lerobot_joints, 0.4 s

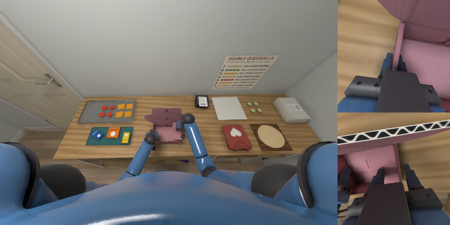R joints -16 1 99 3 -90 16, 469 -96 103, 17 10 -98, 1 -99 -10, 55. L joints -21 -10 91 -18 -52 28, 465 130 27, 55 6 -83, 2 -100 -6, 15. Torso joints 797. Base. Head 0 57. Camera 98 -1 910, 54 0 -84, 0 -100 0
{"right_j1.pos": -15.6, "right_j2.pos": 1.5, "right_j3.pos": 99.2, "right_j4.pos": 2.9, "right_j5.pos": -89.6, "right_j6.pos": 15.8, "right_grip.pos": 59, "left_j1.pos": -20.5, "left_j2.pos": -10.1, "left_j3.pos": 91.3, "left_j4.pos": -18.5, "left_j5.pos": -51.8, "left_j6.pos": 28.2, "left_grip.pos": 16, "t1.pos": 796.9, "forward.pos": 0.0, "left.pos": 0.0, "turn_left.pos": 0.0, "pan.pos": -0.1, "tilt.pos": 57.1}

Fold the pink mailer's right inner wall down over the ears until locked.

{"right_j1.pos": -21.9, "right_j2.pos": -5.4, "right_j3.pos": 97.6, "right_j4.pos": -7.8, "right_j5.pos": -69.8, "right_j6.pos": 23.0, "right_grip.pos": 59, "left_j1.pos": -20.7, "left_j2.pos": -9.9, "left_j3.pos": 89.5, "left_j4.pos": -20.4, "left_j5.pos": -49.6, "left_j6.pos": 29.6, "left_grip.pos": 11, "t1.pos": 796.3, "forward.pos": 0.0, "left.pos": 0.1, "turn_left.pos": 0.0, "pan.pos": -0.1, "tilt.pos": 57.1}
